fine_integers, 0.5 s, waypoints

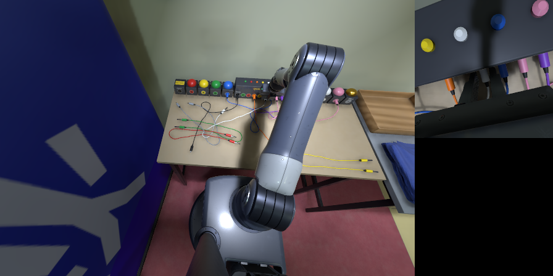R 672 -130 37, 32 1 -95, 1 -100 -1, 22. Base. Head 5 62. Camera 6 159 729, 47 4 -88, 9 -100 0
67205,-12987,3724,-30904,-168,-5113,2214,0,0,0,870,10799

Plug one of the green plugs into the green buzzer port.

65522,-11863,6904,-30767,-1204,-5123,2215,-45,-2,-4,868,10797
